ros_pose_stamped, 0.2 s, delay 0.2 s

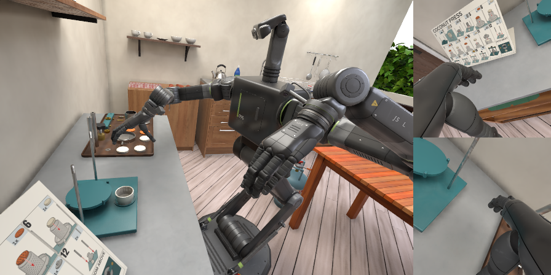R 506 -186 124, 1 1 -100, 99 -13 1, 96, tips 15 -31 112, 21 124 112, 4 125 113, -12 125 110, -29 120 89. L 344 367 294, 0 0 -100, -100 1 0, 96, tips 15 12 123, 21 -106 124, 4 -106 125, -13 -107 122, -28 -104 102. Base. Camera 657 587 535, -50 -76 -42, -86 49 13
right_pose: {position: {x: 0.5063, y: -0.1859, z: 0.1245}, orientation: {x: -0.751, y: -0.660, z: -0.009, w: 0.001}}
right_gripper: {position: 0.0960}
right_thumb: {thumb_x: 0.0152, thumb_y: -0.0307, thumb_z: 0.1121}
right_index: {index_x: 0.0209, index_y: 0.1240, index_z: 0.1120}
right_middle: {middle_x: 0.0043, middle_y: 0.1247, middle_z: 0.1134}
right_ring: {ring_x: -0.0125, ring_y: 0.1250, ring_z: 0.1099}
right_little: {little_x: -0.0295, little_y: 0.1204, little_z: 0.0890}
left_pose: {position: {x: 0.3437, y: 0.3671, z: 0.2943}, orientation: {x: 0.704, y: -0.710, z: 0.000, w: 0.001}}
left_gripper: {position: 0.0960}
left_thumb: {thumb_x: 0.0151, thumb_y: 0.0120, thumb_z: 0.1231}
left_index: {index_x: 0.0211, index_y: -0.1057, index_z: 0.1242}
left_middle: {middle_x: 0.0040, middle_y: -0.1062, middle_z: 0.1253}
left_ring: {ring_x: -0.0125, ring_y: -0.1069, ring_z: 0.1216}
left_little: {little_x: -0.0281, little_y: -0.1044, little_z: 0.1022}
base: {forward: 0.0000, left: 0.0000, turn_left: 0.000}

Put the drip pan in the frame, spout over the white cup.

right_pose: {position: {x: 0.4962, y: -0.2502, z: 0.1231}, orientation: {x: -0.846, y: -0.533, z: -0.004, w: 0.000}}
right_thumb: {thumb_x: 0.0153, thumb_y: -0.0311, thumb_z: 0.1116}
right_ring: {ring_x: -0.0126, ring_y: 0.1247, ring_z: 0.1093}
left_pose: {position: {x: 0.3437, y: 0.3669, z: 0.2944}, orientation: {x: 0.704, y: -0.710, z: -0.001, w: 0.001}}
base: {forward: 0.0002, left: 0.0001, turn_left: 0.000}
